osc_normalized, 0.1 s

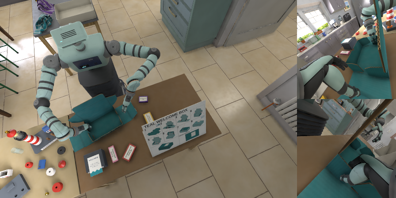R 594 -120 814, -11 1 -99, -24 97 3, 0, tips 12 33 104, 17 44 105, 4 43 106. L 549 183 905, -7 -28 -96, -90 43 -6, 63, tips 12 -1 104, 18 -77 105, 4 -77 105. Base. Camera 1029 251 1878, -44 10 -89, 29 96 -4

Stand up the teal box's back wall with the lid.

[0.002, 0.002, -0.036, 0.000, 0.000, 0.000, 1.00, 0.000, 0.000, 0.000, 0.000, 0.000, 0.000, 0.000, 0.000, 0.000, -0.063, 0.166, 0.007, -0.024, 0.049, 0.110, -0.58, 0.000, 0.000, 0.000, 0.000, 0.000, 0.000, 0.000, 0.000, 0.000, 0.000, 0.000, 0.000]
